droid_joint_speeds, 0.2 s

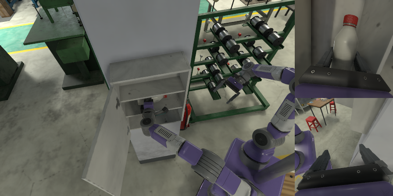R joints 35 -4 -5 115 39 79 46, 337 -268 1322, 32 78 -54, 95 -27 18, 94. L joints -8 36 -8 71 68 47 -5, 664 30 1407, 55 -79 -25, -18 18 -97, 63. Torso joints 394. Camera 279 473 2168, 41 -45 -79, -80 -59 -8

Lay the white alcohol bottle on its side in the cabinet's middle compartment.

[0.00, 0.00, 0.00, 0.00, 0.00, 0.00, 0.00, 0.00, 0.00, 0.01, 0.00, -0.01, 0.00, 0.00, 0.00, 0.17, 0.000]
